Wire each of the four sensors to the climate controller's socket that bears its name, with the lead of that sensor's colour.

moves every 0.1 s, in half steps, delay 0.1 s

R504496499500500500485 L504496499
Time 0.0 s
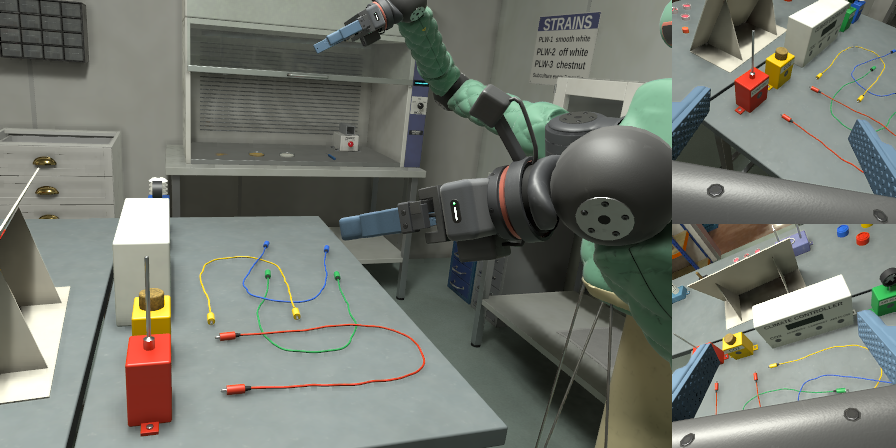C516 R491492558417549472476514596110e592515676 L514538382431537562569507572110e643605355

R502508498
R497524497500502498471
R491546496494506491500
R487566495488512484485
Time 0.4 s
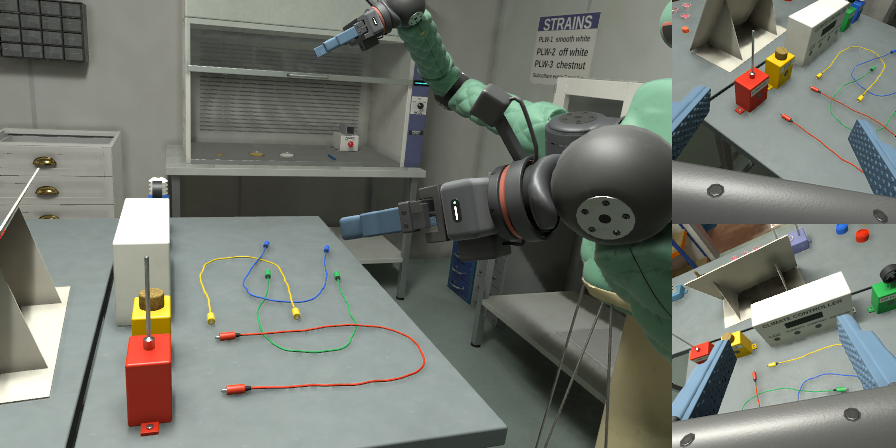C516 R490498558418551473478516596081e593515676 L514538382431537562569507572110e643605355

R485572495487518478500
R487568497486522474486
R491562496486524472500
R491562496488524472485
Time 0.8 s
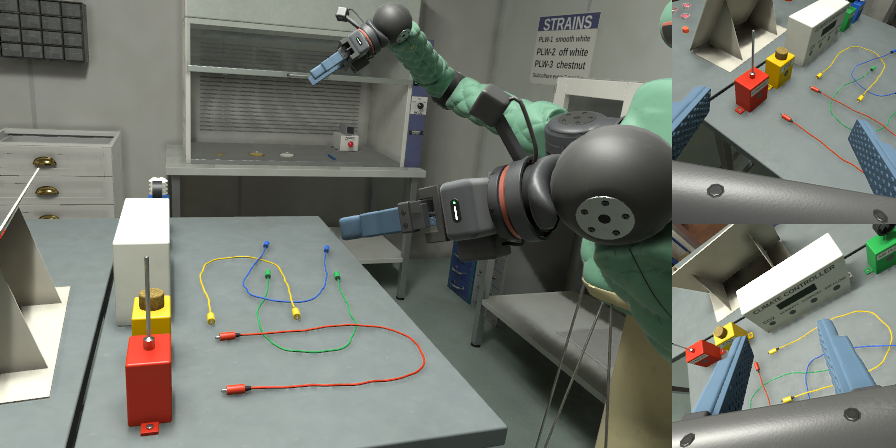C516 R486514557425563479497529596052e588514674 L514538382431537562569507572110e643605355

R491560496490524473500
R493562495490526473500
R491564498491526475500
R489564498493526475500e444526475
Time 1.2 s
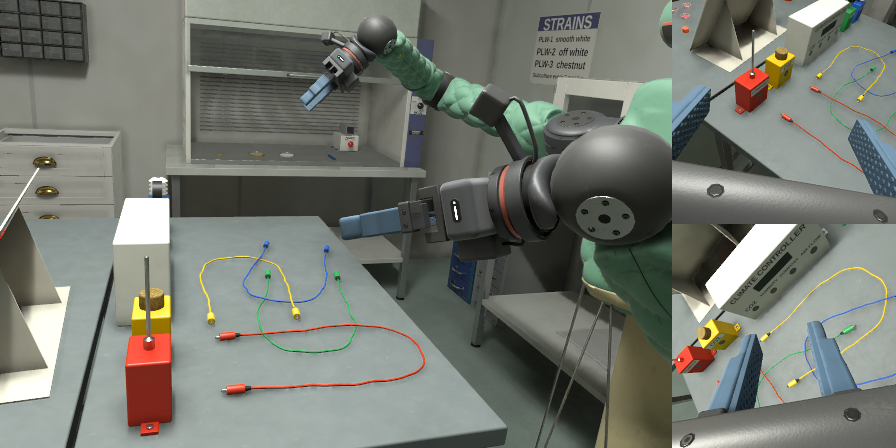C516 R483528556435575486521534592037e580516671 L514538382431537562569507572110e643605355

R491564498495528477500e438528470
R491566496497530476500
R491566496499530478500
R491568496502530479500
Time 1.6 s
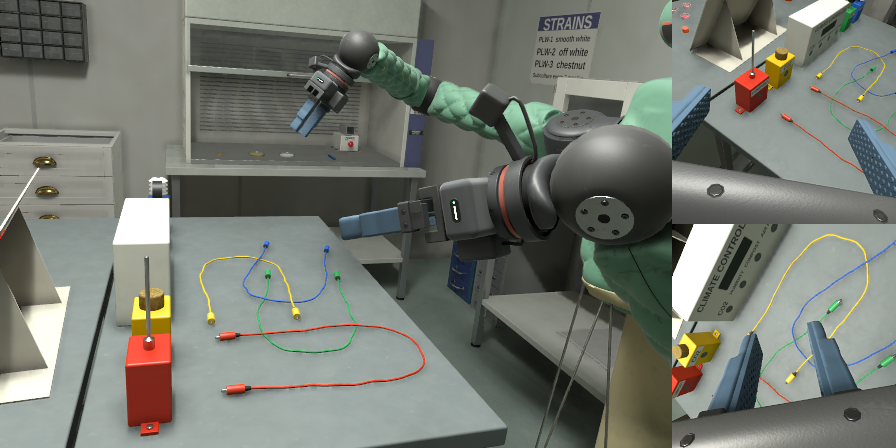C516 R481543556448585497546531583037e570520666 L514538382431537562569507572110e644605355

R489568498504532481500
R490566500506532480500
R491570498506532482500
R489568498509532486500
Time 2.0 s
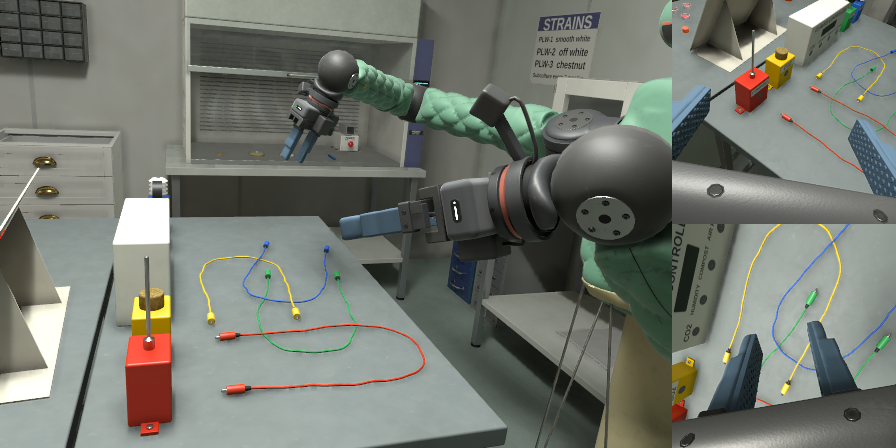C516 R478559555462592511568520571037e559527660 L514538382431537562569507572110e644605355

R489568498512532487500
R489568498514532489500
R490566500516532490500
R492568500517532494500
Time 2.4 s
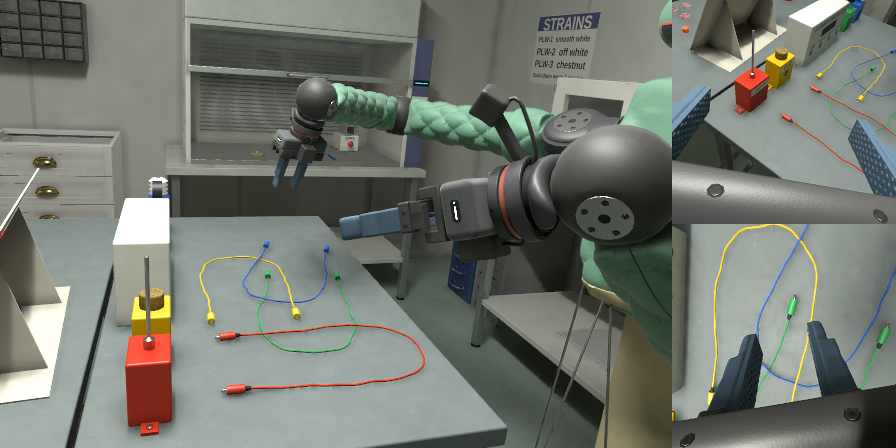C516 R475575555475593528584507553037e548536651 L514538382431537562569507572110e644605355

R490566500518532496500
R490568500520532498500
R492554500518526500500
R496540499517518503500e467534460
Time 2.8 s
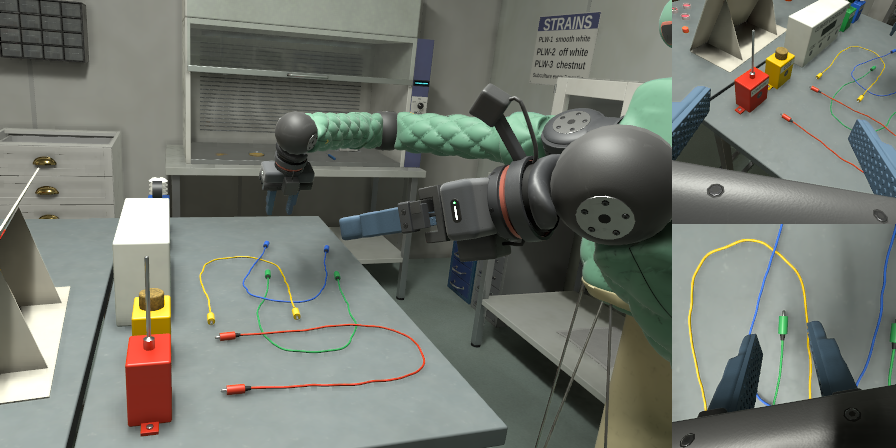C516 R472589555485588544594500533037e540546643 L514538382431537562569507572110e644605355

R498530500513512503500e473508469
R498524498511512502500e473496471
R496528501511514504500e473492471
R494546499515516505500e465490458
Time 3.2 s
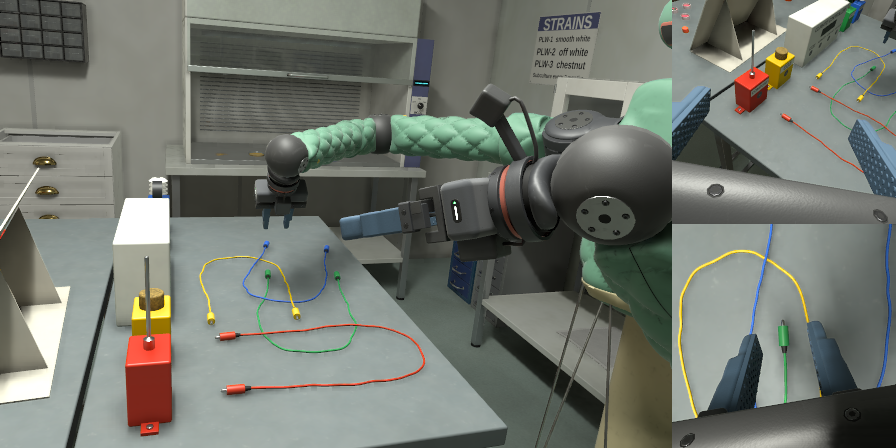C516 R471597555488584554597499524037e536545638 L514538382431537562569507572110e644605355

R490562500518518506500e461494453
R489568498513514505500e466506456 L502498500
R494564499507506503500e476516466
R500546500
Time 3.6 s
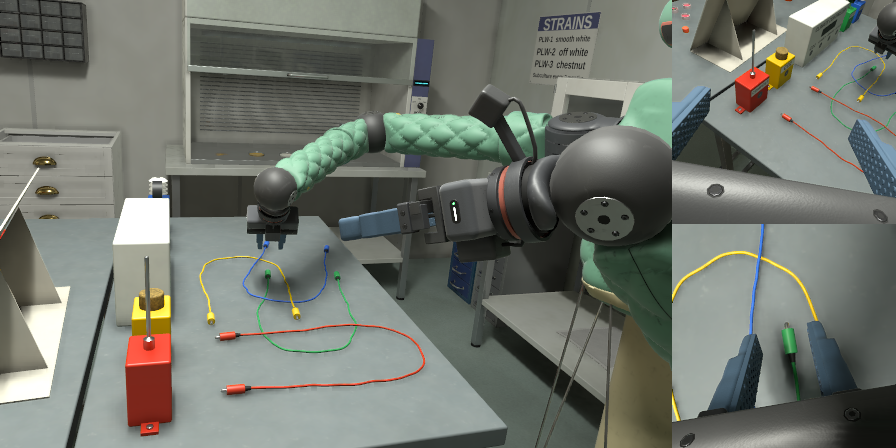C516 R468611555491577563599500514037e530545632 L514539382431537562569507572110e644605355

R502524500
R504506499500500500500
hold
hold
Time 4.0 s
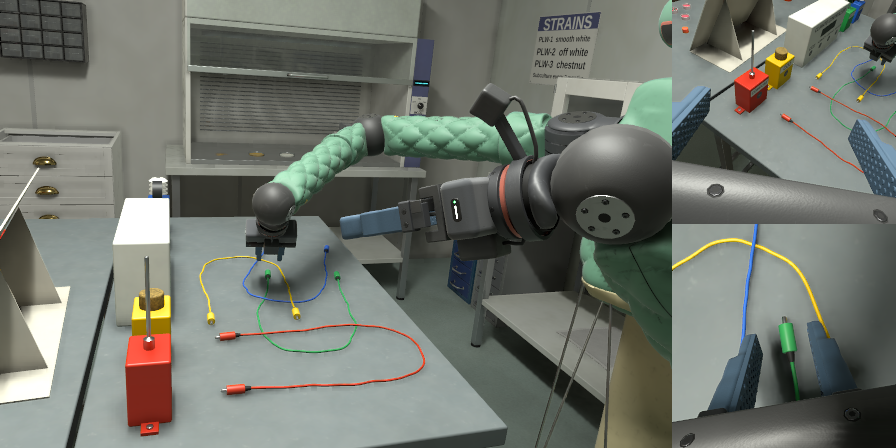C516 R468615555491577563599500514037e530546631 L514538382431537562569507572110e644605355

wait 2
R502496500
R502494500
R504492499
hold
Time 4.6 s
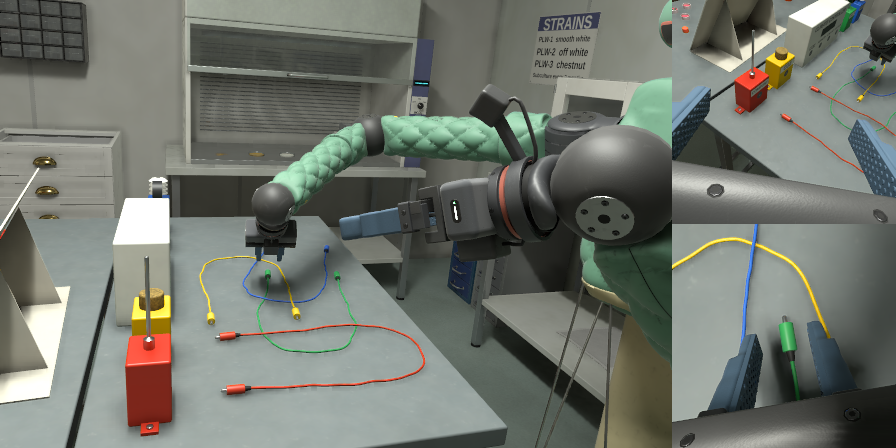C516 R468615555492577563599500514037e530546631 L514538382431537562569507572110e644605355

hold
hold
R501516506500502502496
R501534512
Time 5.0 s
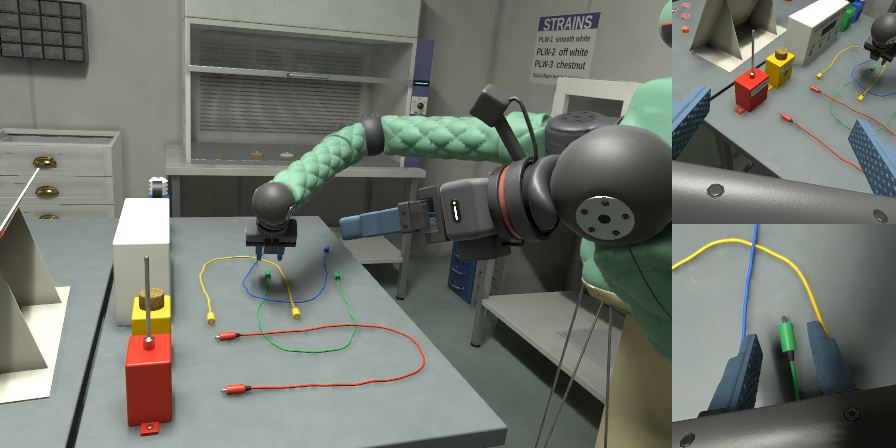C516 R468616555491577563599500513037e530546631 L514538382431537562569507572110e644605355

R499542515500504500500
R499542513
R501530506
R502516502
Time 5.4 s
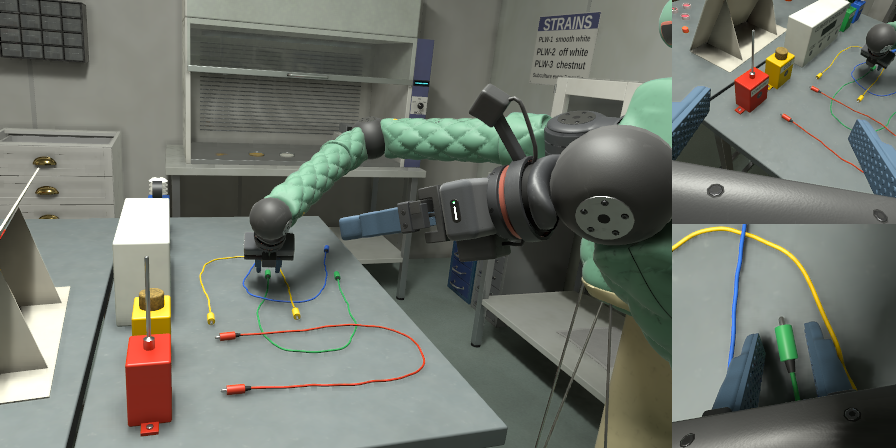C516 R467625558493577563599500511033e530548631 L514538382431537562569507572110e644605355

R502504500
hold
R502496500500500500467
hold
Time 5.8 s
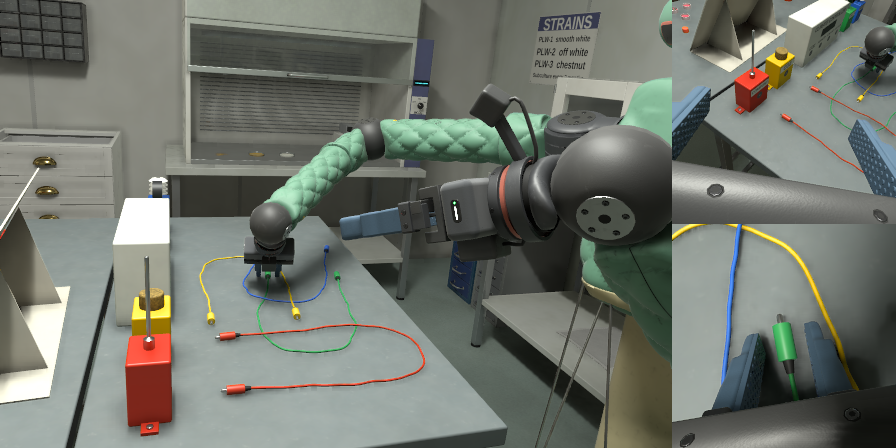C516 R467626558493577563599500512025e530549631 L514538382431537562569507572110e644605355

hold
hold
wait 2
R500478502
R495462503500498502500
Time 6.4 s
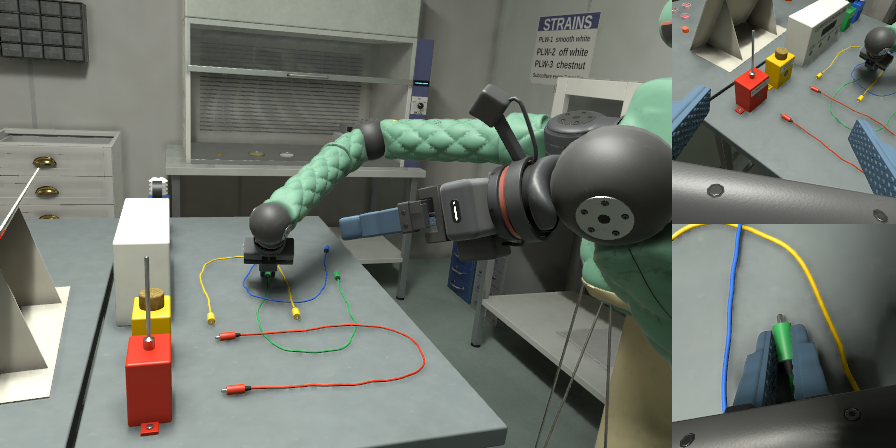C516 R467626558493577563599500512013e530548631 L514538382431537562569507572110e644605355

R485456505500486502500
R475460509500472500500
R471468510500464500500
R473476508500462500500
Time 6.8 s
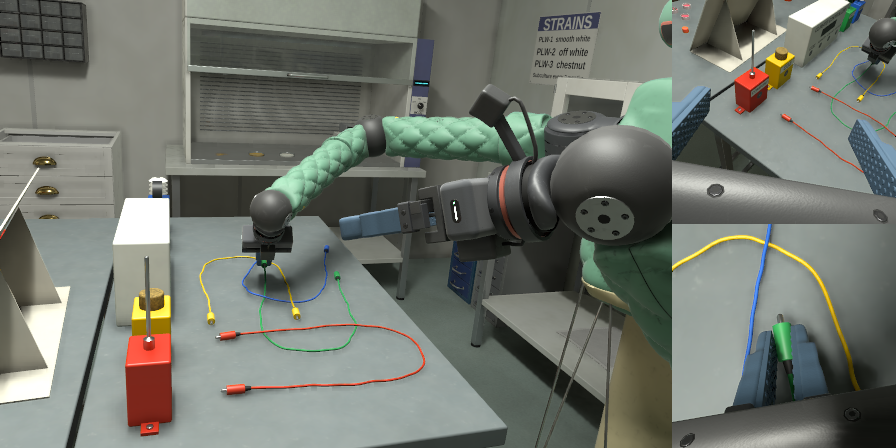C516 R463618560484577562597500525013e533546635 L514538382431537562569507572110e644605355

R473480506500462500500
R473482506500462502500
R473486506500462502500
R471488506500464500500
